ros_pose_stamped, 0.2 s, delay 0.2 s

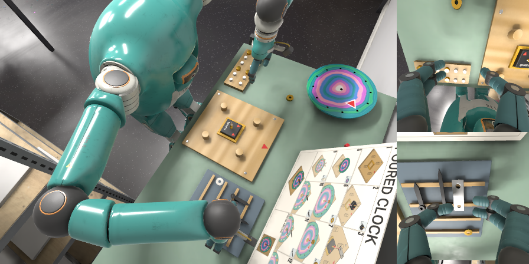R 476 -403 886, 2 1 -100, -3 -100 -1, 32, tips 0 -25 129, 12 24 131, -12 24 131. L 376 82 963, -1 0 -100, -5 -100 0, 65, tips 0 42 145, 12 -41 147, -12 -40 147. Base. Camera 489 -436 1594, -27 33 -90, 88 46 -10
right_pose: {position: {x: 0.4760, y: -0.4028, z: 0.8862}, orientation: {x: -1.000, y: 0.014, z: -0.009, w: 0.003}}
right_gripper: {position: 0.0320}
right_thumb: {thumb_x: 0.0000, thumb_y: -0.0251, thumb_z: 0.1294}
right_index: {index_x: 0.0115, index_y: 0.0241, index_z: 0.1306}
right_middle: {middle_x: -0.0115, middle_y: 0.0241, middle_z: 0.1306}
left_pose: {position: {x: 0.3757, y: 0.0818, z: 0.9630}, orientation: {x: 1.000, y: -0.024, z: -0.004, w: 0.000}}
left_gripper: {position: 0.0653}
left_thumb: {thumb_x: 0.0000, thumb_y: 0.0419, thumb_z: 0.1454}
left_index: {index_x: 0.0115, index_y: -0.0405, index_z: 0.1467}
left_middle: {middle_x: -0.0115, middle_y: -0.0404, middle_z: 0.1469}
base: {forward: 0.0000, left: 0.0000, turn_left: 0.000}

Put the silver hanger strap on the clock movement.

right_pose: {position: {x: 0.4759, y: -0.4027, z: 0.8864}, orientation: {x: -1.000, y: 0.014, z: -0.009, w: 0.003}}
right_gripper: {position: 0.0325}
right_thumb: {thumb_x: 0.0000, thumb_y: -0.0254, thumb_z: 0.1292}
right_index: {index_x: 0.0115, index_y: 0.0242, index_z: 0.1303}
right_middle: {middle_x: -0.0115, middle_y: 0.0242, middle_z: 0.1303}
left_pose: {position: {x: 0.3808, y: 0.1936, z: 0.9705}, orientation: {x: 1.000, y: -0.011, z: -0.003, w: -0.002}}
left_gripper: {position: 0.0657}
left_thumb: {thumb_x: 0.0000, thumb_y: 0.0421, thumb_z: 0.1454}
left_index: {index_x: 0.0115, index_y: -0.0413, index_z: 0.1466}
left_middle: {middle_x: -0.0115, middle_y: -0.0408, middle_z: 0.1469}
base: {forward: -0.0001, left: 0.0002, turn_left: 0.000}
